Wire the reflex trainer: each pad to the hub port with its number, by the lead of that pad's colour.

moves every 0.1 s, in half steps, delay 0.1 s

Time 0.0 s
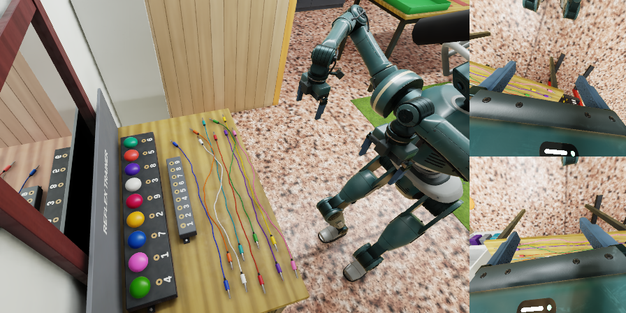C549 R570668450500600500543500410110e611611513 L608661373500600499544499410110e648618311

hold
B502499500
B508495498
B516490496
B525485494
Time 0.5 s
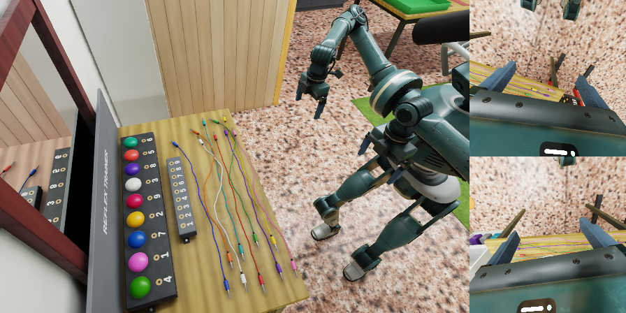C549 R568668451499600500543500410110e610611514 L606660373500600499543500410110e646618311

B533481493
B540476492
B545472490
B550469488
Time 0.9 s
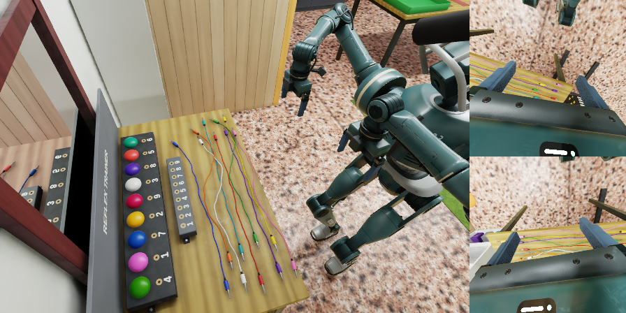C549 R549668455500600500541500409110e592611518 L585660377500600499541500409110e623618314

B555467487
B558465487
B561463487
B562462486
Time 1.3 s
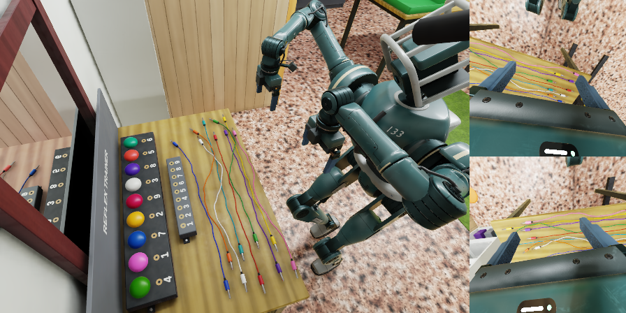C549 R523668464500600500537500407110e568611524 L556661384500600499538499407110e592618320

B562462486
B560463487
B558465487
B555467488
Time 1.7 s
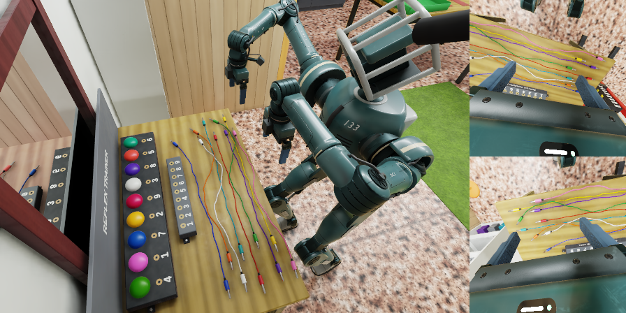C549 R498668472500600500534500406110e549611530 L528661391500600499534499406110e566618325

B550470489
B545473490
B538476491
B532480493
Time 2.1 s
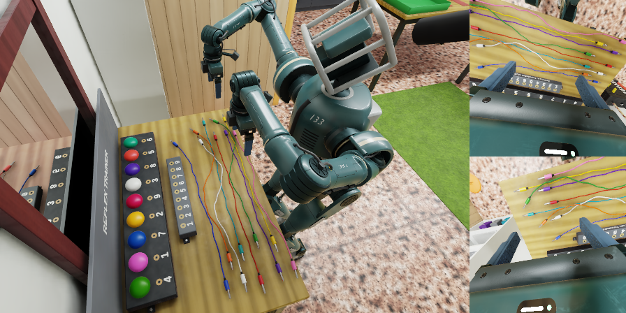C549 R475668481500600500531500405110e524611538 L502661399500600499531499405110e533618333

B524485494
B517491496
B508496498
hold
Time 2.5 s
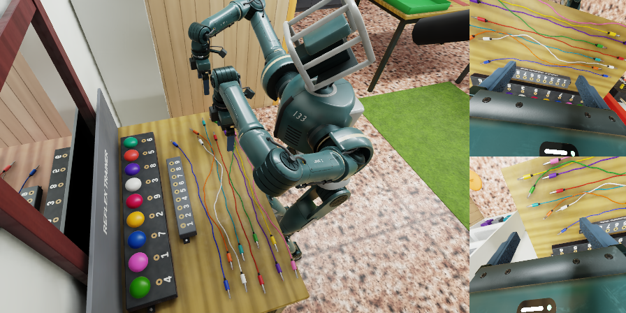C549 R466668485500600500529500404110e517611541 L492661402500600499530499405110e523618336

hold
hold
hold
hold
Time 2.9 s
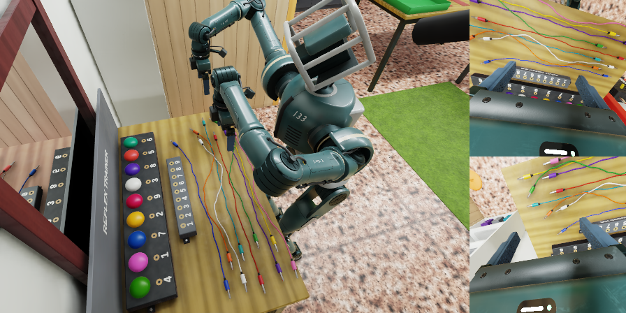C549 R467668484500600500530500404110e517611541 L493661402500600499530499405110e524618335

R500494500 L500494500
R500480500e500482500 L500480500e500482500
R500464500e500464500 L500464500e500464500
R500450500e500452500 L500450500e500452500
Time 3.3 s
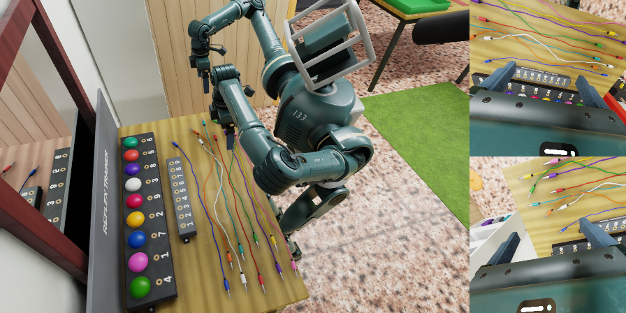C549 R467665484500600500529500404110e517610541 L493658402500600499530499405110e524617336

R500448500e502452498 L500448500e500452502
R500452500e502454498 L500452500e500454502
R500458500e500458500 L500458500e500458500
R500458500e500458500 L500458500e500458500
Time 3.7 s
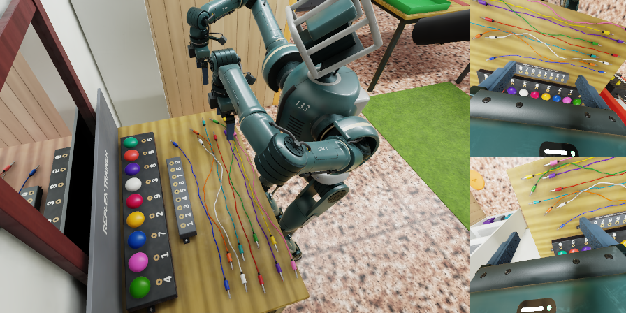C549 R467654484500600500529500404110e517598541 L493646402500600499530499405110e524605336

R500460500e500458500 L500458500e500458500
R500462500e498460500 L500462500e500458500
R500472500e496464502 L500472500e498464498
hold
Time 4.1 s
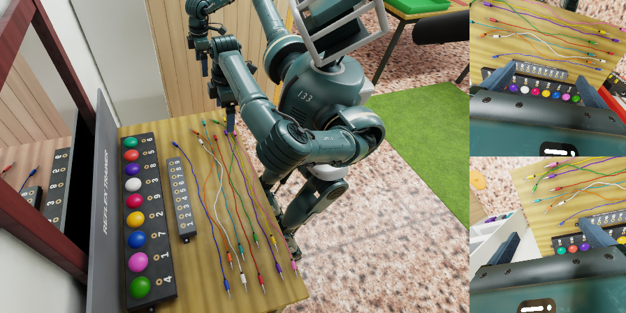C549 R467646484500600500530500404110e517590541 L493638402500600499530499405110e524596336

hold
hold
hold
hold
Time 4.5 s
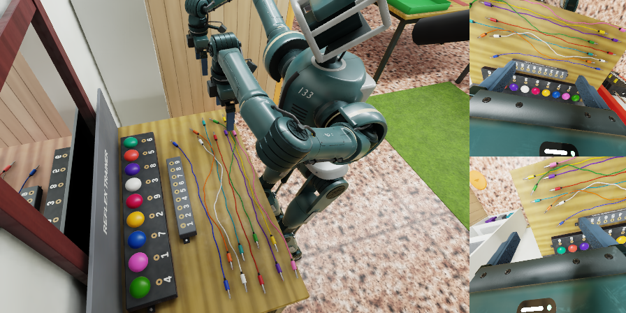C549 R467646484500600500530500404110e517589541 L493638402500600499530499405110e523596336

E503502
E520513
E547530
E569545
E572547
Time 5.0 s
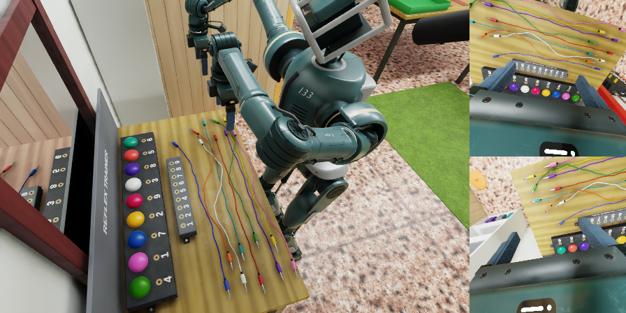C549 R467646484500600500530500404110e517589541 L493638402500600499530499405110e523596336

E553535
hold
hold
hold
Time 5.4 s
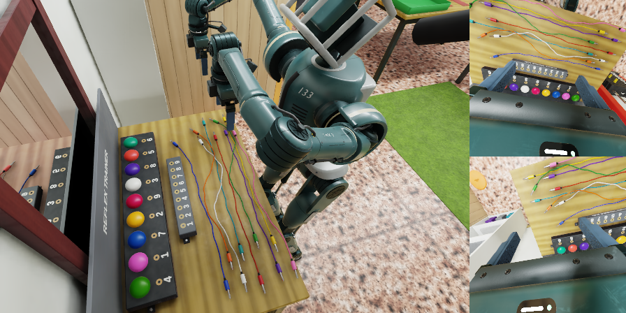C549 R467646484500600500530500404110e517589541 L493638402500600499530499405110e523596336

hold
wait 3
R499500502
R498502506500504500500
R496504513497510501500
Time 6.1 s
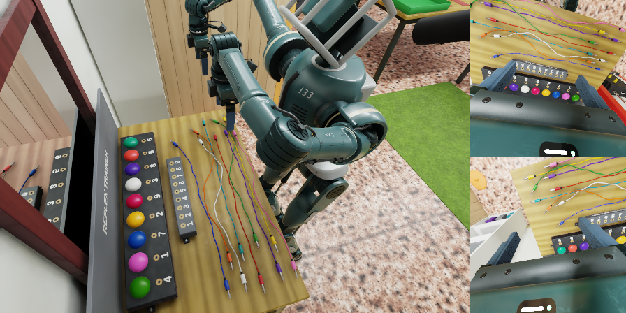C549 R467646485500600500529500404110e517589541 L493638402500600499530499405110e523596336

R493506521497514501500
R493510529497518501500
R491514537497522501500e515518519
R490518541496528501500e518524522
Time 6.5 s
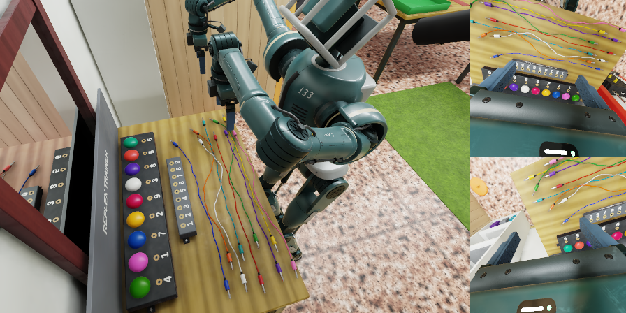C549 R465648491499600498516498401110e519593545 L493638402500600499530499405110e523596336

R488522545494532498500e518530524
R490530545494534498500
R492536546494536498500
R493544544493536496500
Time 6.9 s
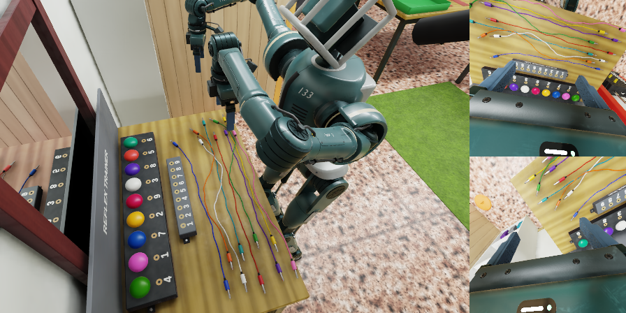C549 R463654500499600494492494401110e523602551 L493638402500600499530499405110e523596336

R494552540492538493500
R494562534492538491500e505570525
R495570522492538491500e497574518
R496576511493536489500e492574512
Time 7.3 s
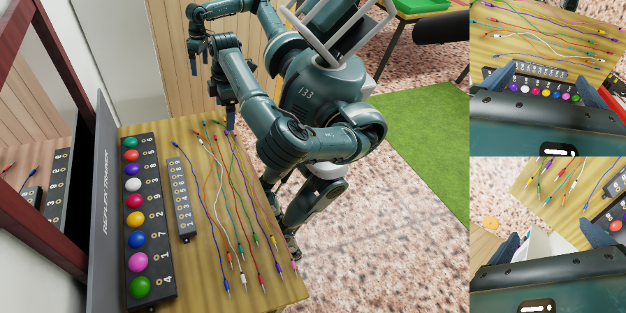C549 R462667507502599487464489407110e524616556 L493638402500600499530499405110e523596336

R496578499495532488500e482576505
R496582484496528486500e473578500
R495584469498526485500e464580493
R495580456502524486500e455574482
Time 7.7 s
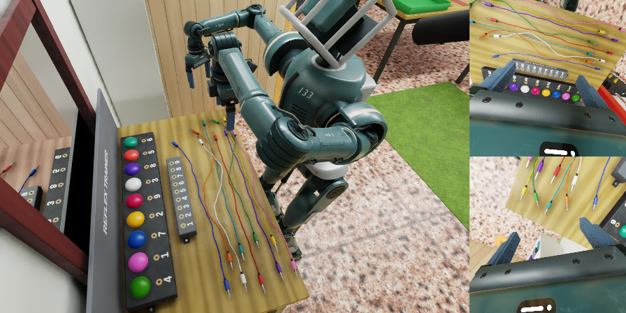C549 R461684505509598483444491418110e519632556 L493638402500600499530499405110e523596336

R492576443504518487500e449566474
R492570432507514490500e444558466
R491566428511510493500e440550458
R491558426516508496500e436540451
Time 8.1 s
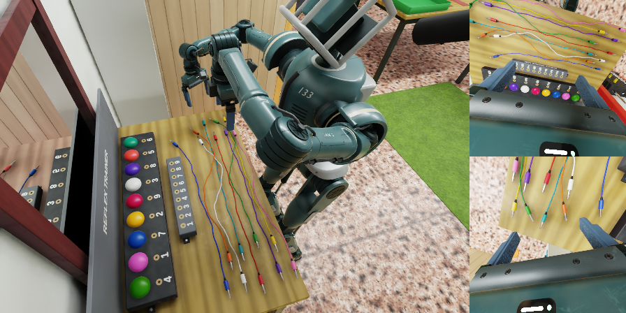C549 R460699492515598487435500424110e507644549 L493638402500600499530499405110e523596336

R490548424519506500500e433530446
R488538425522504505500e432518441
R484530430524500510500e432504437
R482522438525500514500e435492434
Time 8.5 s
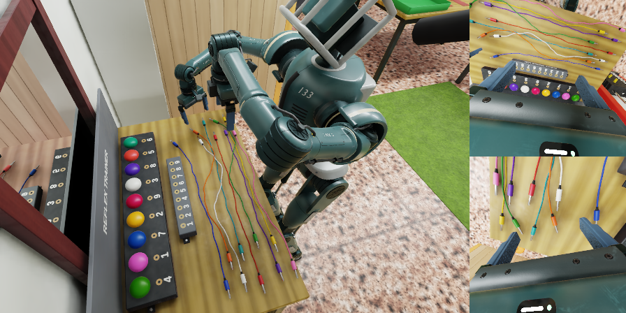C549 R457708476513599502432510427110e493649536 L493638402500600499530499405110e523596336

R477514445526500517500e439484433
R473508452527498521500e443476432
R468500461528498525500e449468434
R466492468527498529500e456460438
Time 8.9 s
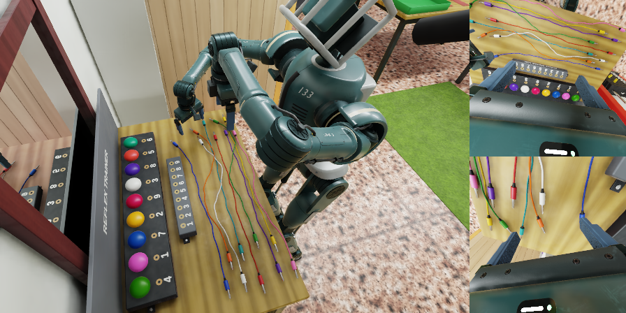C549 R451710466498598522431514429110e481644522 L493638402500600499530499405110e523596336

R464484474526498531500e463456443
R462480480523498532500e468458440
R460476486522498532500e476460449
R459474490520498531500e481456454
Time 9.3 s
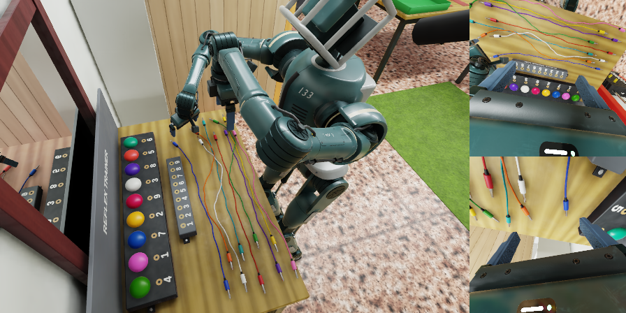C549 R443706462476589538429511430110e474635510 L493638402500600499530499405110e523596336

R463470493516498530500e486458458
R464470495515500528500e489462461
R470472497513500525500e492468466
R473474498510498522500e496468474
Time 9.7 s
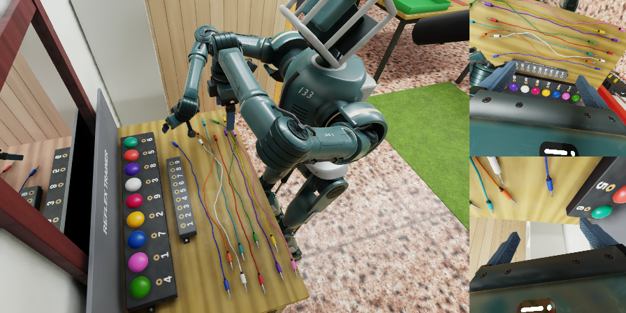C549 R436700461459578548428504431110e472627502 L493638402500600499530499405110e523596336

R477476499507498517500e498474480
R483482501507500513500e498484485
R489488501503500509500e499492491
Re499496496
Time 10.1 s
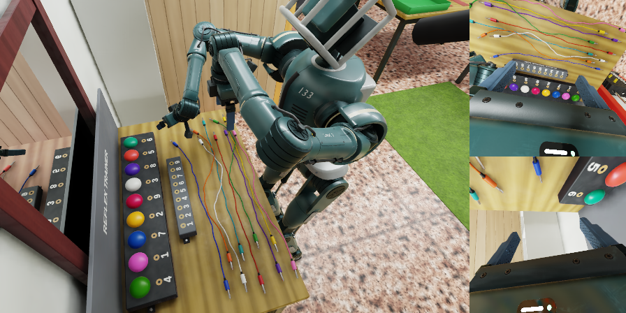C549 R432696461451571551428500430110e471623499 L493638402500600499530499405110e523596336

R500500500
hold
hold
R500502500500500500460 L501500490500500500460
R500504500500500500460 L501502475500500500460
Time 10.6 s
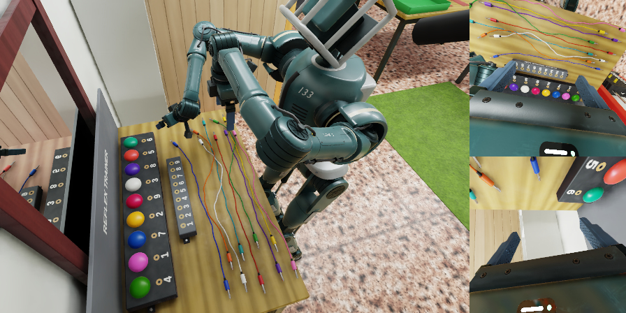C549 R432696461450571550428500430106e471623499 L493638402500600499530499405110e524596335

R501510498500500500460 L500506452500494500460
R501514498500500500460 L500508431497486501460
R500516500500500500460 L502512413495476503460
R500518500500500500460 L503514403493470502460
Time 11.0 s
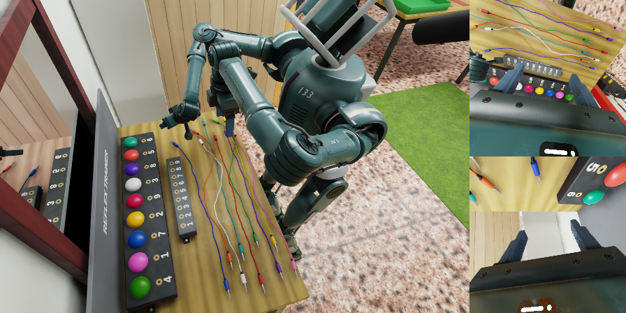C549 R432698460450571550428500430070e471624498 L493640389499600498539498408074e529599326

R502520501500500500460 L502518398491466501460e553512445
R502520501500500500463 L502522398491464503460e553512449
R500520500 L502526400489462503500e552516453
R500520500 L502530400489462503500e548520458
